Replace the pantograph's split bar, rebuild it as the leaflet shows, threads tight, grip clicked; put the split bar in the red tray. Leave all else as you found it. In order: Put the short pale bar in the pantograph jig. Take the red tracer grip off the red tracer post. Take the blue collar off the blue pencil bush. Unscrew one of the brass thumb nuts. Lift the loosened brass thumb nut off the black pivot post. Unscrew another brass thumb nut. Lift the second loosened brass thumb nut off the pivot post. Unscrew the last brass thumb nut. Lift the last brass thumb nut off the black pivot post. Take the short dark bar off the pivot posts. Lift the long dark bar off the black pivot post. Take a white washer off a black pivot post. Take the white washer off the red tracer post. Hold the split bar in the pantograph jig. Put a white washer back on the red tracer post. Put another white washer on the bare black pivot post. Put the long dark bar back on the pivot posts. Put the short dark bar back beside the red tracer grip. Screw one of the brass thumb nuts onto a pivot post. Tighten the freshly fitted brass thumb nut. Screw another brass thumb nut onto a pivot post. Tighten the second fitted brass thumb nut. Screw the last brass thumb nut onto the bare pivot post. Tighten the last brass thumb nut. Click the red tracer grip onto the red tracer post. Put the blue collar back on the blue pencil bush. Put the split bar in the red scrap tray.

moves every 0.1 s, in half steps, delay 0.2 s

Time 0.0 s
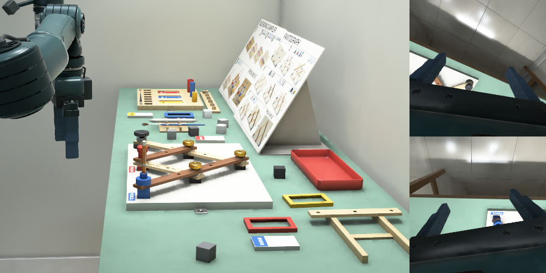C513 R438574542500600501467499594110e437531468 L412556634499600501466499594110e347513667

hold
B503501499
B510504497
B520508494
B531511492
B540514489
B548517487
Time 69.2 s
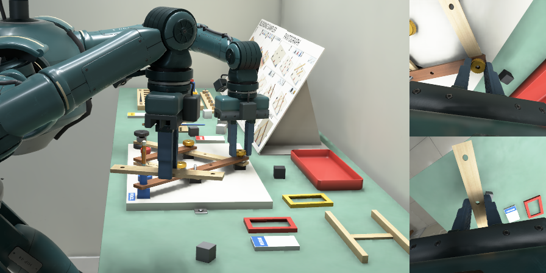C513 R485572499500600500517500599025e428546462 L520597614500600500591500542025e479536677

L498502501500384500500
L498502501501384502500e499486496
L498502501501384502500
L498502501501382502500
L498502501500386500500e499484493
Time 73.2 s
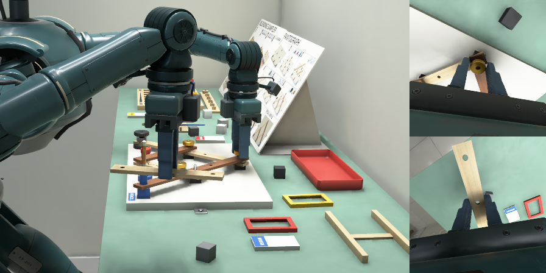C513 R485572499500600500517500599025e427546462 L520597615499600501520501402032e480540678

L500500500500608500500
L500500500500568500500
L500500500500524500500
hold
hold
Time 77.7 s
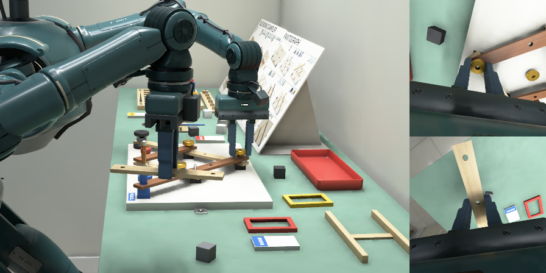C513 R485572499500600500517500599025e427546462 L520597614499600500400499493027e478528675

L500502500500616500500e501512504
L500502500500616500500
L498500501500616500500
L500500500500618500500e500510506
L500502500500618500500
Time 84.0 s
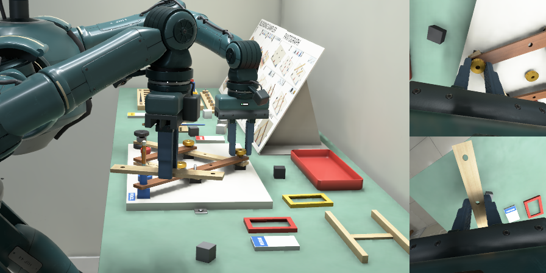C513 R485572499500600500517500599025e427546462 L520596615499600500402499480025e478528676

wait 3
L500496500
hold
hold
L500496500500550500510e498498501
L500498500500600500507
L500498500500616500500
L500502500500618500500e503514503
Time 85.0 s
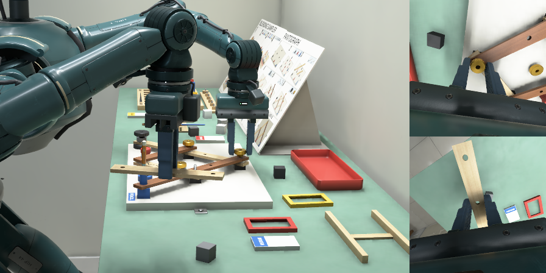C513 R485572499500600500517500599025e427546462 L520596614500600500400500505033e478528676

L500502500500620500500
L499502498500620500500
L498500501500618500500e503510500
L498500501500618500500
L500500500500620500500
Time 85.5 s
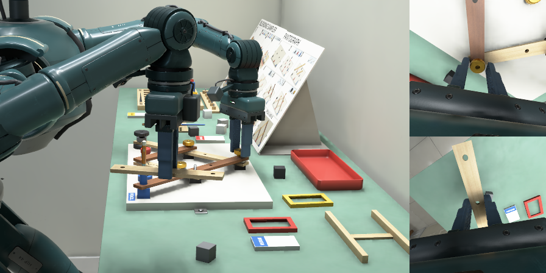C513 R485572499500600500517500599025e427546462 L520596614499600500460499592032e479532677

L500500500500618500500e501510502
L500500500499618498500
L500500500499620498500e501508502
L500502500500620500500
L500500500502618499500
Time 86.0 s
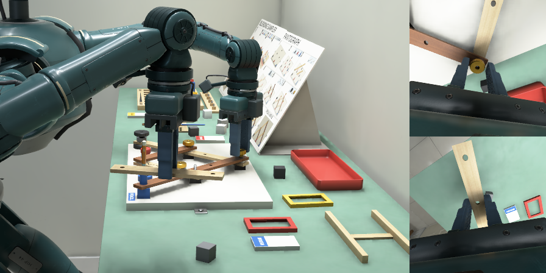C513 R485572499500600500517500599025e428547462 L519596614500600500565500576032e479535677

L500500500502618499500e502504499
L500500500500622500500
L500498500500618500500
L500500500500618500500e500508503
L500500500500620500500
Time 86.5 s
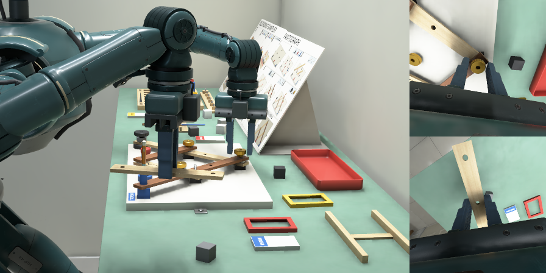C513 R485572499500600500517500599025e428546462 L519596614499600500597501474032e480537678

L500502500500620500500e502506499
L500502500500620500500
L500500500500610500500
L500500500500568500500
L500500500500526500500
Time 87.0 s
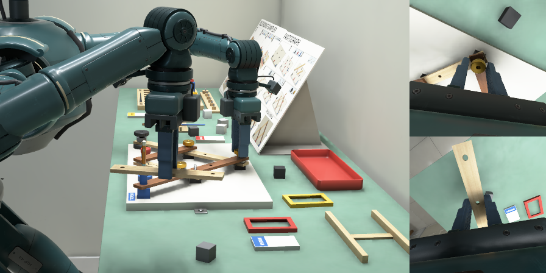C513 R485572499500600500517500599025e427546462 L519596614499600501519501402032e480540678

Le498492501
hold
hold
hold
hold
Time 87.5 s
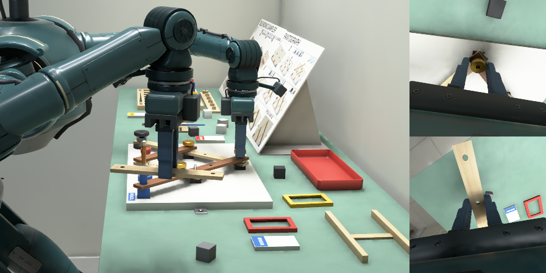C513 R485572499500600500517500599025e427546462 L519596614499600501499501400032e480540678

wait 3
L501500502500450500488
L500500500500400500500
L500500500500384500500e498494501
L500500500500382500500
L500500500500384500500e500490497
L500500500500382500500
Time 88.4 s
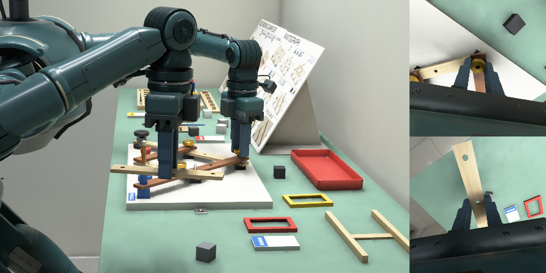C513 R485572499500600500517500599025e427546462 L520596614499600500554501416025e480539678

L500500500500382500500
L500500500500382500500e499488498
L498500501500382500500
L498500501500382500500
L500500503501382502500e500490494
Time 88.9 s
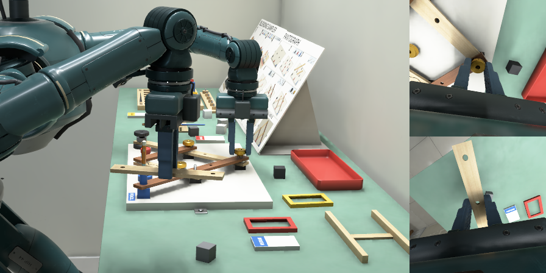C513 R485572499500600500517500599025e427546462 L520596614500600500599500510025e480537678

L500500503501382502500
L500500500500382500500e497488500
L500500500500382500500
L500500500500382500500e499486496
L498500501500382500500
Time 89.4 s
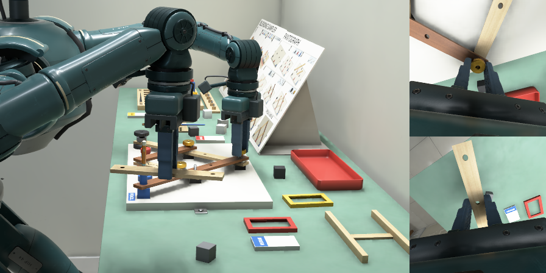C513 R485572499500600500517500599025e427546462 L520596614500600500536500593025e479535677

L498500501500382500500
L498500501501382502500e497486497
L500500500501382502500
L500500500501382502500e496482495
L500500500500382500500
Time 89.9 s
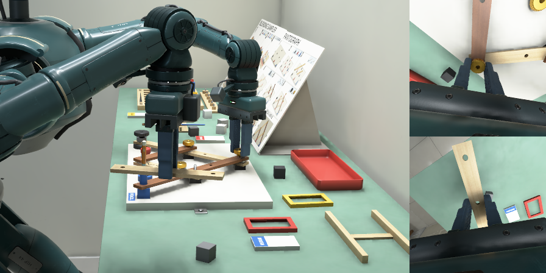C513 R485572499500600500517500599025e427546462 L520596614500600500433500574025e479531677

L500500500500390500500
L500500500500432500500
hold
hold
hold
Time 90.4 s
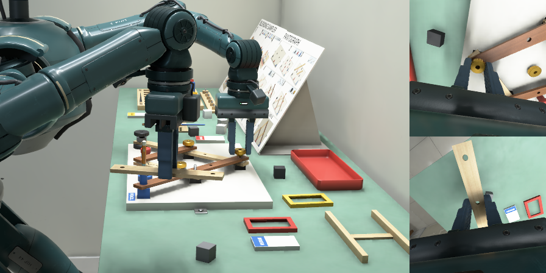C513 R485572499500600500517500599025e427546462 L520596615499600501401499487025e478528676

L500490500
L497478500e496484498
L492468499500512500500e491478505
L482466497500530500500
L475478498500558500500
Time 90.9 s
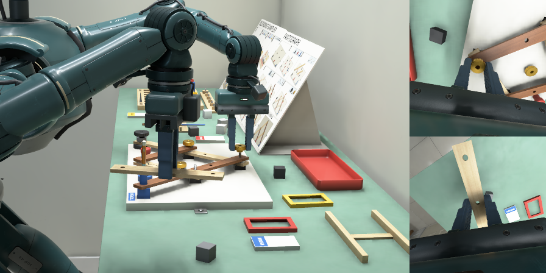C513 R485572499500600500517500599025e427546462 L519593614499600501401500487025e478527676

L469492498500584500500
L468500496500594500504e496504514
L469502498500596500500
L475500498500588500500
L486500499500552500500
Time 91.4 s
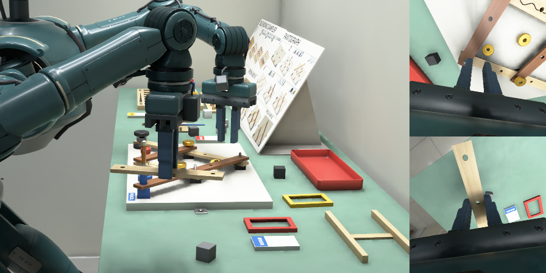C513 R485572499500600500517500599025e427546462 L512589614500600500415500552020e476526679

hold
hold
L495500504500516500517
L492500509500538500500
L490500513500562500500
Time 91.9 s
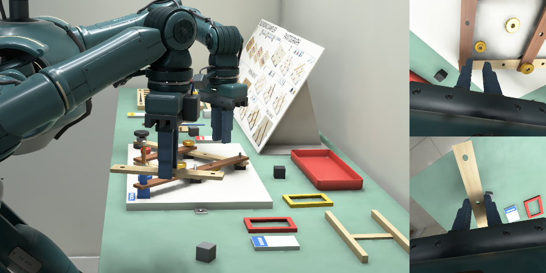C513 R485572499500600500517500599025e427546462 L509589614500600500436500577020e476527681

L486500515500582500500
L485500516500592500500e493508522
L486500517502598499500e493506519
L487500516502600499500e493508519
L488502513500600500500e494514518
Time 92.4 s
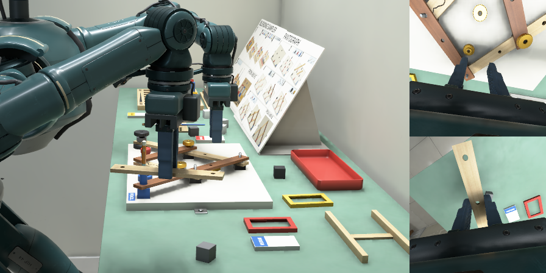C513 R485572499500600500517500599025e427546462 L506589617500600500500500600037e475530685

L488500513500598500500e495512515
L488500513500598500500e495512515
L489500515502598499500e493510516
L490500513502600499500e493510516
L489500512500600500500e495510512
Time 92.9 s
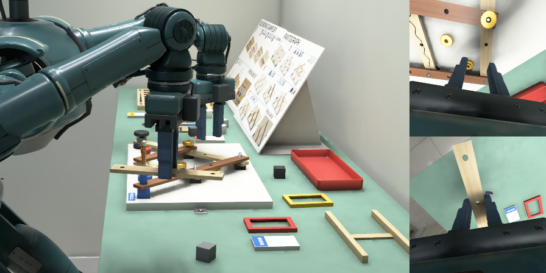C513 R485572499500600500517500599025e427546462 L502589621500600499581500559037e473533690

L488500513500602500500e495512512
L489500512500598500500e493508514
L489500512500598500500e493508514
L488500513502600499500e493510514
L489500515502602499500e493510514
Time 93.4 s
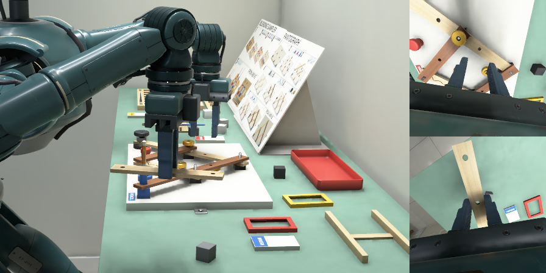C513 R485572499500600500517500599025e428546462 L499589625499600499595500470037e471535694

L490500513500600500500e492508515
L489500512500600500500e493508511
L488502513500600500500e492508512
L486500515500600500500
L487500516500598500500
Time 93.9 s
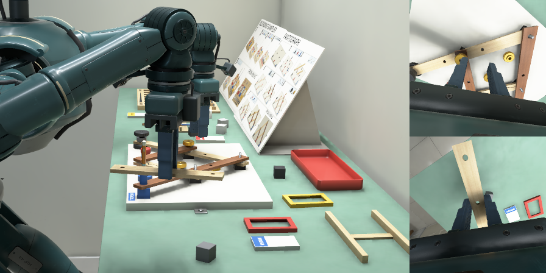C513 R485572499500600500517500599025e427546462 L496589628499600500531500405037e469538698

L487500516502598499500
L486500517499596498500e487506516
L486500517500590500500e487504516
L489500515500570500500e487500516
L492500509500546500500e492502509
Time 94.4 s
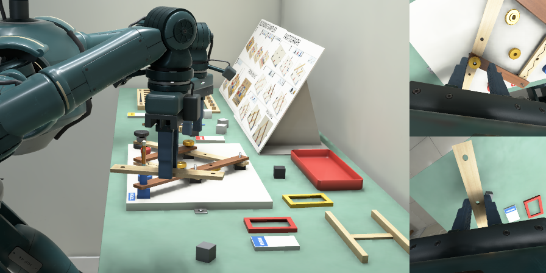C513 R485572499500600500517500599025e428546462 L493589633500600500444500417037e466540702

L494500505500524500500
hold
L500500500
hold
L500502500
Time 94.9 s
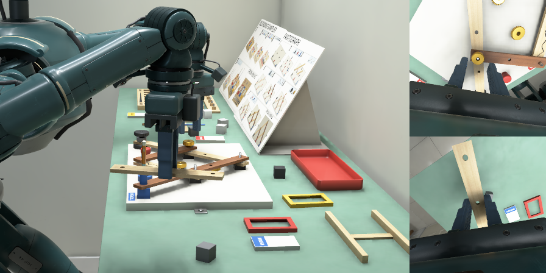C513 R485572499500600500517500599025e428547462 L491589635499600500422500437037e465541704

L500518500
L500534500
L500538500
L500532500
L500520500
hold
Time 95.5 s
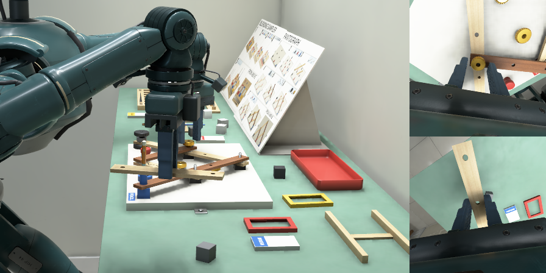C513 R485572499500600500517500599025e428547462 L491596634499600500422500437037e465544704

hold
hold
L500500500500452500475
L500500500500404500500
L500500500500388500500e498490501
L500498500502386499500
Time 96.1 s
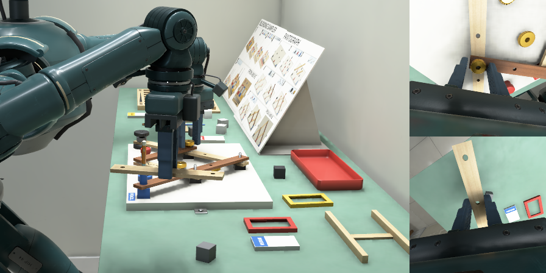C513 R485572499500600500517500599025e428547462 L491597634499600500432500427034e465545705

L501498502503384500500
L501498502501384502500
L501498502500384500500e500492497
L501498502502384499500
L501498502503384500500
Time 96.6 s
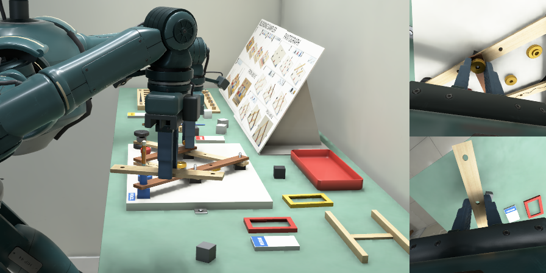C513 R485572499500600500517500599025e428547462 L491597634499600500531500405025e465544704

L501498502501384502500
L501498502500384500500e500490497
L500498503502384499500
L500498503503386500500
L500498503501384502500
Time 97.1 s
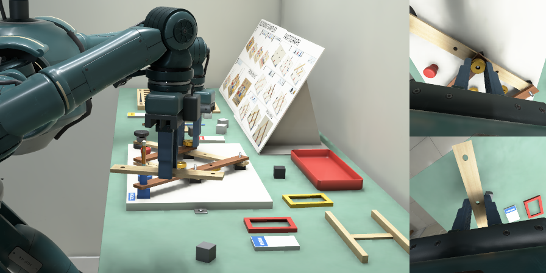C513 R485572499500600500517500599025e427546462 L491597634499600500599500483025e465543705

L500498503501384502500e498490501
L500498503501384502500
L498498501501386502500
L498498501500386500500e499488498
L498498501500386500500
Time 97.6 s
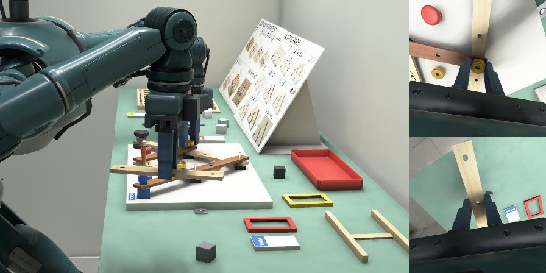C513 R485572499500600500517500599025e427547462 L491597634500600500561500579025e464541704

L498498501501384502500
L498498501501384502500
L498498501500386500500
L500498500500384500500e500490497
L500498500500386500500
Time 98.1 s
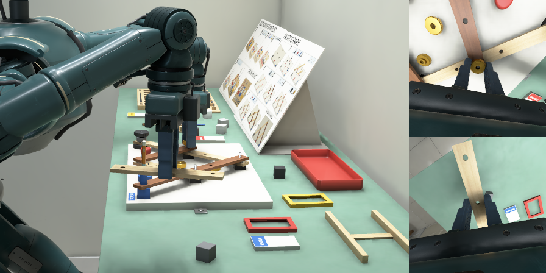C513 R485572499500600500517500599025e428547462 L491597634500600501460499592025e464540704

L500498500500384500500
L500498500500392500500e499490498
L500498500500432500500
L500498500500476500500
hold
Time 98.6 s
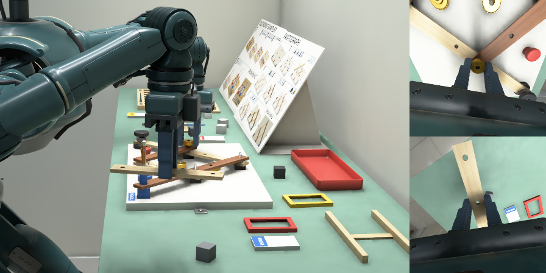C513 R485572499500600500517500599025e428547462 L491597635499600500400499509025e464538704

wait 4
L502496499
hold
hold
L502496499502550499510
L502496499499598498507
L500496500499616498500e498502501
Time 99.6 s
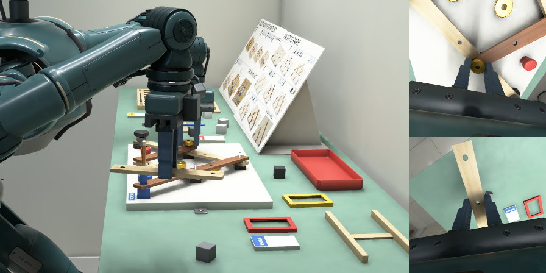C513 R485572499500600500517500599025e428547462 L491597635499600500400499498025e464537704

L498502501500616500500
L500502500500618500500
L500502500500618500500
L498500501500616500500e500502500
L500500500500616500500
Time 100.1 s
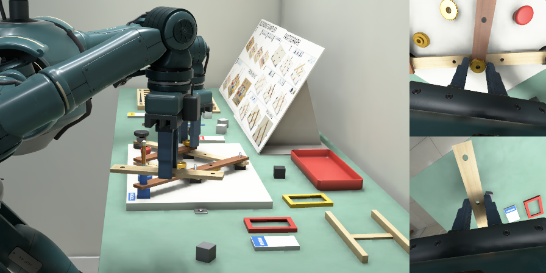C513 R485572499500600500517500599025e428547462 L491597634500600500446500584032e464539704

L500500500500618500500
L500500500500616500500
L500500500500616500500e502502499
L500500500502618499500
L500500500500618500500
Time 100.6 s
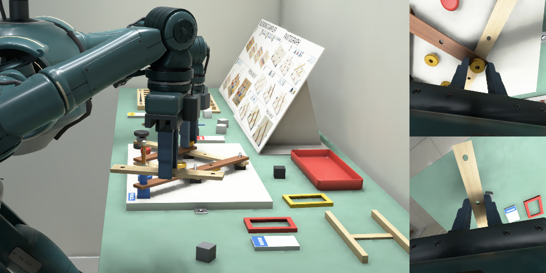C513 R485572499500600500517500599025e428547462 L491597634499600500550500586032e464541704

L500500500500616500500
L500500500500616500500e500500500
L499500498500616500500
L500500500500616500500
L500500500500616500500
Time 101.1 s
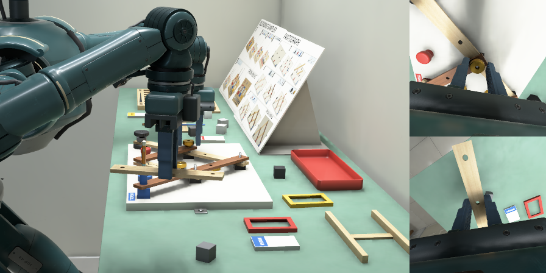C513 R485572499500600500517500599025e427547462 L491597634499600501600501494032e465542704

L500500500500618500500e500504503
L500500500499616498500
L500500500499616498500
L500500500500616500500e500502500
L500500500500618500500
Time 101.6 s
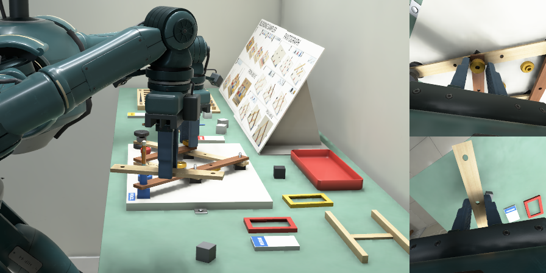C513 R485572499500600500517500599025e427546462 L491597634500600501540501409032e465544704

L500500500500618500500
L500500500500618500500e500498500
L500500500500608500500
L500500500500570500500
hold
